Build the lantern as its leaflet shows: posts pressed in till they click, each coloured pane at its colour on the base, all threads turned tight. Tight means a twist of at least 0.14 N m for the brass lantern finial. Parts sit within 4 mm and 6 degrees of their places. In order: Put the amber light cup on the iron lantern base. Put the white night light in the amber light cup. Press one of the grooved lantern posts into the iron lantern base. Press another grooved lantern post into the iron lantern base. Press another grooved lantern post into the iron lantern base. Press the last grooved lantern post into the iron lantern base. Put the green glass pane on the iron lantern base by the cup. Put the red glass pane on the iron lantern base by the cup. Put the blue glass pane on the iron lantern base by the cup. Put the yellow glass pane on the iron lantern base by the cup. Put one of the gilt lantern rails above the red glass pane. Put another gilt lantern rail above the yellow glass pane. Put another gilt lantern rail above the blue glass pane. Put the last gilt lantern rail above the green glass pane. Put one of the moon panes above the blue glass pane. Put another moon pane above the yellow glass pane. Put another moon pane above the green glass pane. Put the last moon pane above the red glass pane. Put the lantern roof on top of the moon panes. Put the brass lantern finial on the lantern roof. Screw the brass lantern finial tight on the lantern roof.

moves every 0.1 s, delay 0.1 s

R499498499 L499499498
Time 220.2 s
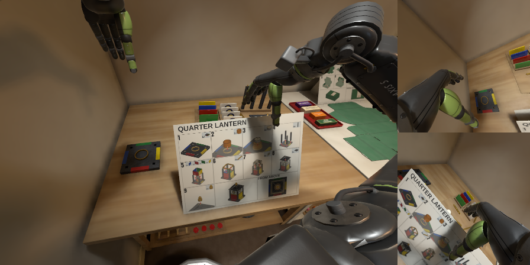C542 R547564339500600499456501590096t515488623i521606624m504606625r487607622l472604602e618555294 L461532347500600499543499410096t515512623i521394624m504394625r487393622l472396602e427514271

R499496499e499500501 L499497498
R499492499e499496502 L500492498e502493501
R498485499e499489502 L500485499e502486501
R498479499e500481501 L499479499e501480500
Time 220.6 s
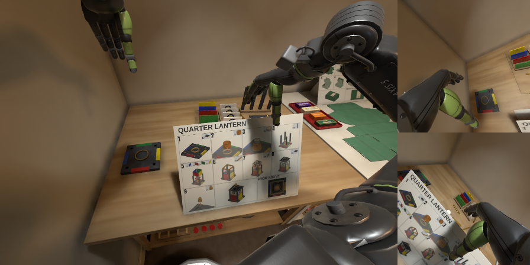C542 R547564339500600499456501590096t515488623i521606624m504606625r487607622l472604602e618555294 L461532347500600499543499410096t515512623i521394624m504394625r487393622l472396602e427515271

R499473498e502469495 L499475498e503477500
R499473498e504463490 L499474498e504478500
R499474499e503467492 L500474498e504478500
R499476499e500477499 L500476498e502479501
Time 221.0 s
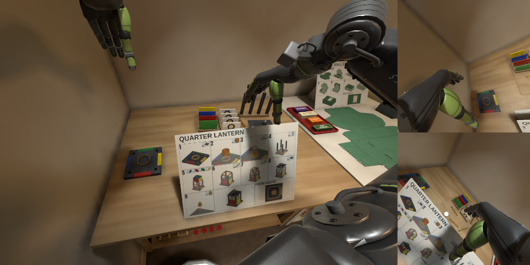C542 R547563339500600499456501590096t515488623i521606624m504606625r487607622l472604602e619550291 L461531347500600499543499410096t515512623i521394624m504394625r487393622l472396602e427514270

R498478499e499485504 L500479499e501479501
R498477499e499482502 L500479499e501478500
R499478499e499482502 L499478498e501479500
R499477499e500480500 L499477497e501480500
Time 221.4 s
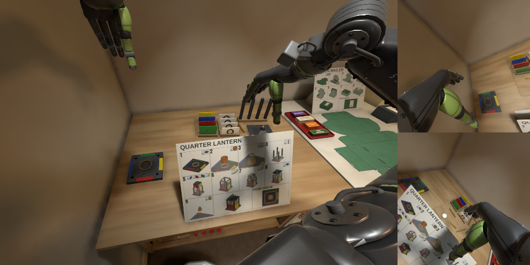C542 R547562339500600499456501590096t515488623i521606624m504606625r487607622l472604602e619550291 L461531347500600499543499410096t515512623i521394624m504394625r487393622l472396602e428515270

R499478498e500480500 L499479498e502480501
R499478498e500482501 L500479498e502480501
R499479499e499486504 L500480498e501480501
R499483499e497494509 L500483498e499481501
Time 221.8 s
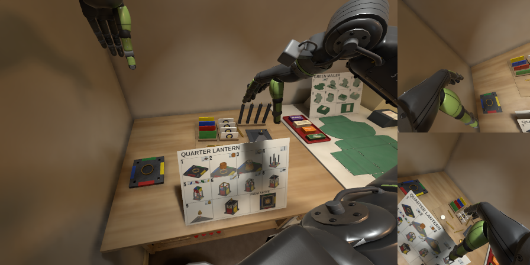C542 R547562339500600499456501590096t515488623i521606624m504606625r487607622l472604602e619550291 L461530347500600499543499410096t515512623i521394624m504394625r487393622l472396602e428514270

R499487499e495505514 L499487499e498484501
Re496506509
R499498498 L499498498
hold
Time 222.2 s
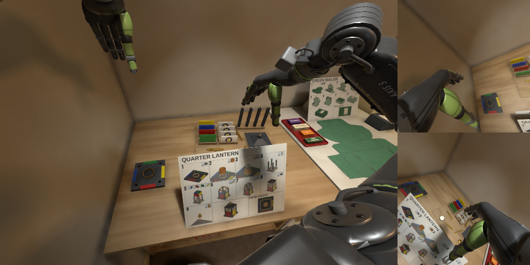C542 R546564339500600499456501590096t515488623i521606624m504606625r487607622l472604602e618555294 L461533347500600499544499410096t515512623i521394624m504394625r487393622l472396602e427514270

hold
hold
hold
B495495495
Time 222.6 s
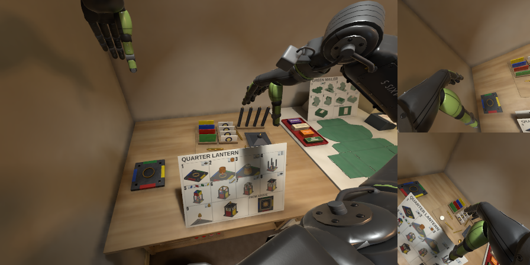C542 R547564338500600499456501590096t515488623i521606624m504606625r487607622l472604602e618555294 L461532347500600499543499410096t515512623i521394624m504394625r487393622l472396602e427514270

R499498499 B487485487
B477474477
B468466470
B462460464
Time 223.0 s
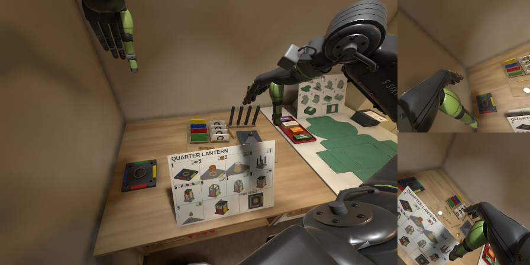C542 R548563338501600499456502590096t515488623i521606624m504606625r487607622l472604602e618555295 L463532346501600499543499410096t515512623i521394624m504394625r487393622l472396602e427514269

B461458462
B462459463
B467464468
B475473475
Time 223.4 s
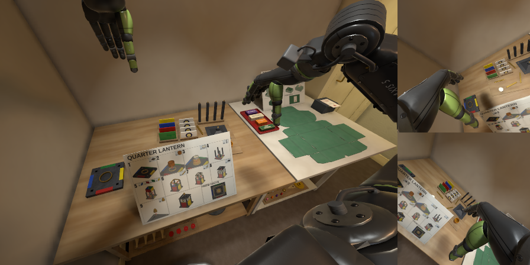C542 R546564338499600499456501590096t515488623i521606624m504606625r487607622l472604602e613555296 L461532347499600499543499410096t515512623i521394624m504394625r487393622l472396602e422514270

B483482483
hold
hold
hold
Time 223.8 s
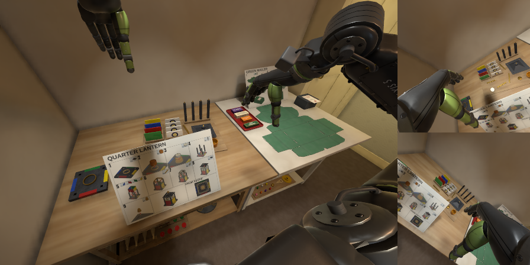C542 R546564338500600499456500590096t515488623i521606624m504606625r487607622l472604602e617553294 L460532347499600499544500410096t515512623i521394624m504394625r487393622l472396602e423514271

hold
hold
hold
hold
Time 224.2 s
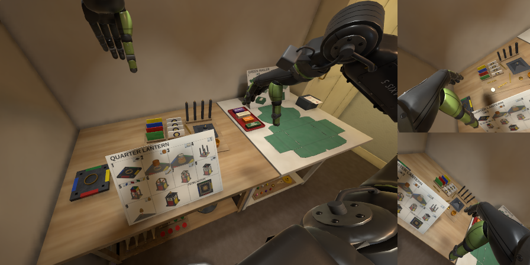C542 R547564339500600499456501590096t515488623i521606624m504606625r487607622l472604602e619554293 L462532347500600499543499410096t515512623i521394624m504394625r487393622l472396602e428514270

hold
hold
hold
hold
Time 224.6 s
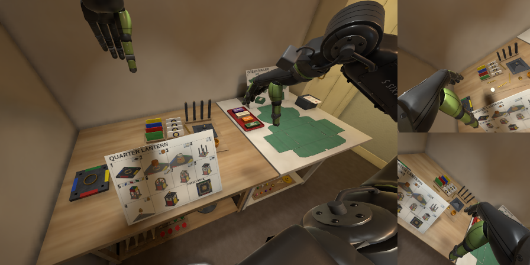C542 R546564338500600499456501590096t515488623i521606624m504606625r487607622l472604602e618554294 L461532347500600499543499410096t515512623i521394624m504394625r487393622l472396602e427514270

L502500498
L503502498500501499500
L503506499499503499500
L503510500498504498500
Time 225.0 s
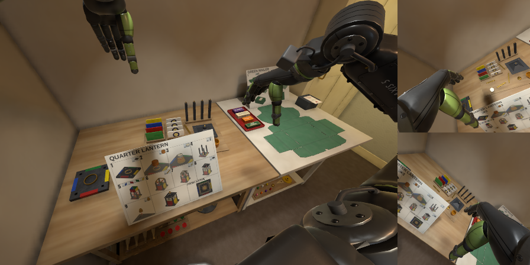C542 R547564339500600499456501590096t515488623i521606624m504606625r487607622l472604602e618554294 L462533347501600499542498409096t515512623i521394624m504394625r487393622l472396602e426514270

L505514501497505496500
L507518501496506495500
L509521501496507495500
L512523500496509494500
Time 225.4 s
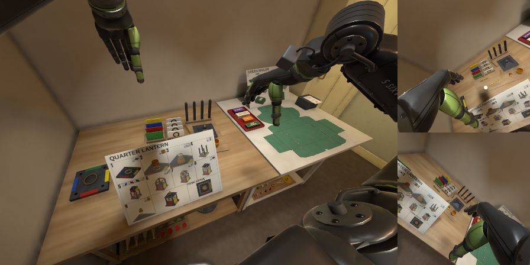C542 R547564339500600499456501590096t515488623i521606624m504606625r487607622l472604602e618554294 L465540348506600493534491406096t515512623i521394624m504394625r487393622l472396602e425518273

L513526499496510493500
L515529499495510492500
L516531498495511490500e494531511
L519532496495512489500e494535511
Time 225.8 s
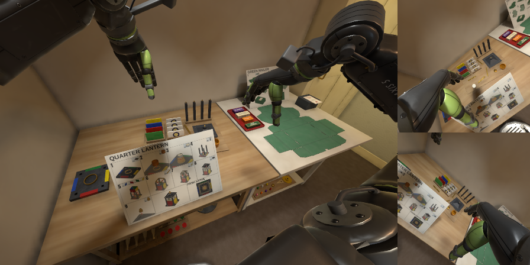C542 R547564338500600499456501590096t515488623i521606624m504606625r487607622l472604602e618554294 L472553348515598484519481404096t515512623i521394624m504394625r487393622l472396602e422527276

L519532494495512488500
L521532492495513486500
L522532490496512485500
L523530488496512484500e497543505
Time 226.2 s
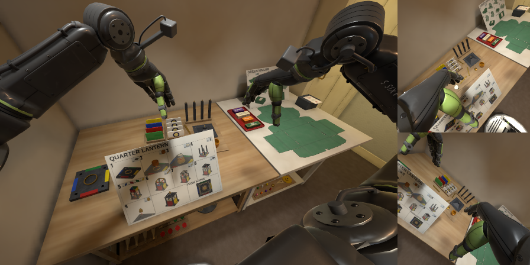C542 R547564338500600499456501590096t515488623i521606624m504606625r487607622l472604602e618555294 L482567345529591472495472404096t515512623i521394624m504394625r487393622l472396602e419542280

Re500500500 L522528487497512482500
L522526485497511481500
L521524484498510480500e498547497
L521522483498509479500e501552494
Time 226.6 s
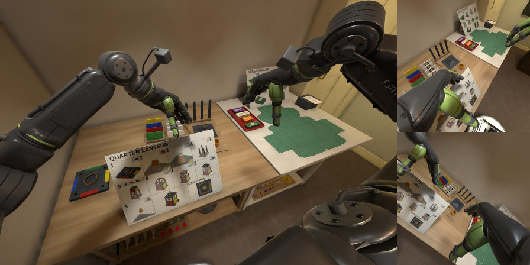C542 R547564338500600499456501590096t515488623i521606624m504606625r487607622l472604602e618555294 L491578340545581463474472408096t515512623i521394624m504394625r487393622l472396602e417561281

L519519482498507478500e503552491
L516516482499506477500e503551487
L513514482500504476500e504551483
L510511483500502476500e506550479
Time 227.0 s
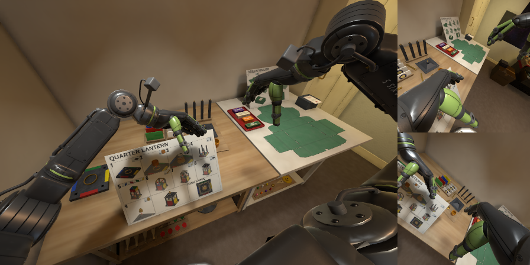C542 R547564338500600499456501590096t515488623i521606624m504606625r487607622l472604602e618554293 L501586331566559454454483413096t515512623i521394624m504394625r487393622l472396602e417583277

L506510483500500476500e509550475
L503509484500498476500e511549471
L499508485501496477500e512545468
L495509486501494478500e513543465
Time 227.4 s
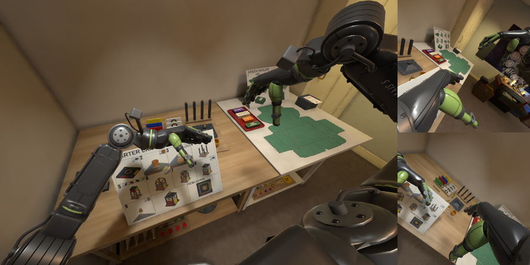C542 R547564338500600499456501590096t515488623i521606624m504606625r487607622l472604602e618555294 L504590325582535454451498413096t515512623i521394624m504394625r487393622l472396602e420605266

L491509487500492478500e515540462
L488510487499490479500e516537458
L485511487499488481500e517533456
L482513487498487482500e519529453
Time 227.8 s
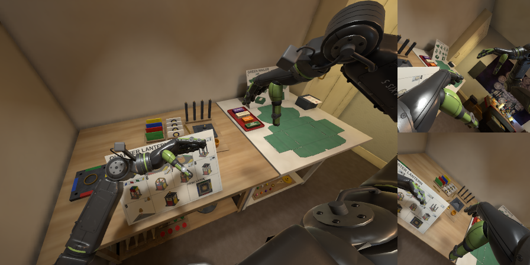C542 R547564339500600499456501590096t515488623i521606624m504606625r487607622l472604602e618554294 L501593320594503467467513406096t515512623i521394624m504394625r487393622l472396602e425623249

L479515486498486484500e520525452
L477517485497484486500
L476519484496484487500
L475520483496484489500
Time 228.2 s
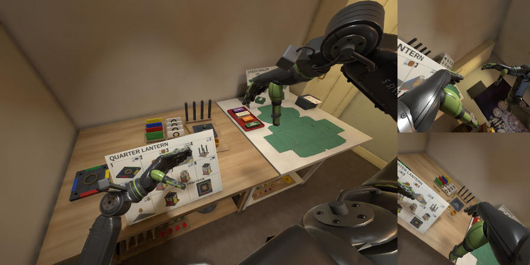C542 R547564339500600499456501590096t515488623i521606624m504606625r487607622l472604602e618554294 L491599316597480491493514401096t515512623i521394624m504394625r487393622l472396602e433634227

L475521482496483491500
L475522480495483492500
L476522479494484493500
L476523478493484495500e516495455
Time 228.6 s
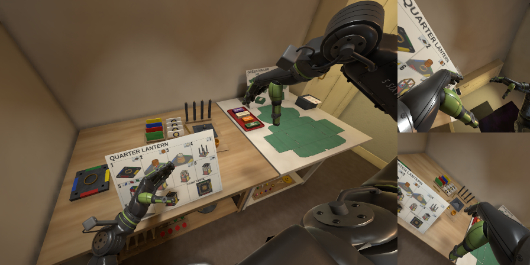C542 R547564339500600499456501590096t515488623i521606624m504606625r487607622l472604602e618554294 L480609309593467518521505402096t515512623i521394624m504394625r487393622l472396602e442638205

L477522476493485497500e514492456
L478521475493486498500e516490459
L479521475492486498500e516489462
L480520475492487499500e514487464
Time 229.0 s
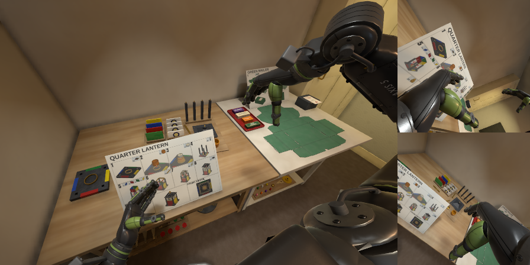C542 R547564339500600499456501590096t515488623i521606624m504606625r487607622l472604602e618555295 L469619300585468542543493410096t515512623i521394624m504394625r487393622l472396602e448634186

L482518475493488500500e513485467
L484516475493489500500
L485515476492490501500
L486513477492491501500e509484475
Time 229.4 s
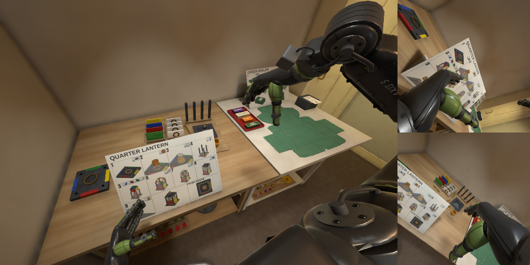C542 R547564339500600499456501590096t515488623i521606624m504606625r487607622l472604602e618555295 L461627290575474561558483421096t515512623i521394624m504394625r487393622l472396602e454628171

L487512478493493502500e506484478
L488511479494494502500e506485481
L490509482495494501500e507486483
L492507484495495501500
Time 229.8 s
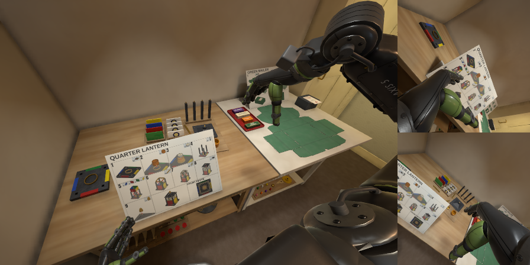C542 R547564339500600499456501590096t515488623i521606624m504606625r487607622l472604602e618555295 L456633281569484571567478430096t515512623i521394624m504394625r487393622l472396602e457621161

L493505486495496502500
L494504489496496501500
L495504491497497501500
L496503494
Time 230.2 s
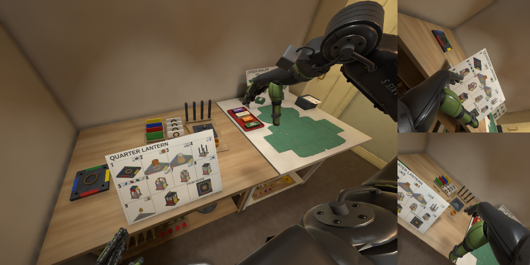C542 R547564339500600499456501590096t515488623i521606624m504606625r487607622l472604602e618554294 L453635276564490576572474436096t515512623i521394624m504394625r487393622l472396602e459615155

L497501497499499500500
hold
L499500499
hold
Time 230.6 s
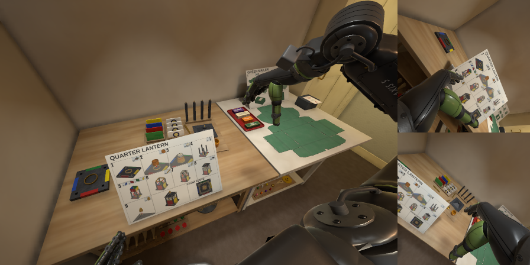C542 R547564339500600499456501590096t515488623i521606624m504606625r487607622l472604602e618554294 L452636275563491577573474437096t515512623i521394624m504394625r487393622l472396602e460614154

hold
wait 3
L498499501
hold
hold
